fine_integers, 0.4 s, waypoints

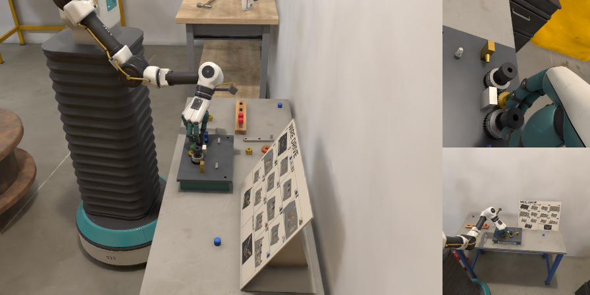R 485 -337 908, 0 1 -100, -34 -94 0, 21, tips 15 28 124, 24 64 125, 6 64 125, -10 43 56, -22 42 51. Base. Camera 795 -1506 1696, -16 81 -57, 98 19 0
48470,-33698,90830,-30887,5491,65,2074,1477,2798,12386,2424,6378,12519,638,6366,12455,-1012,4280,5552,-2207,4172,5086,0,0,0

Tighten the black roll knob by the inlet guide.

48475,-33634,90942,-31131,3781,102,2786,1439,2462,12399,2397,6767,12533,637,6818,12466,-1066,4235,5600,-2154,4141,5106,4,-6,-2
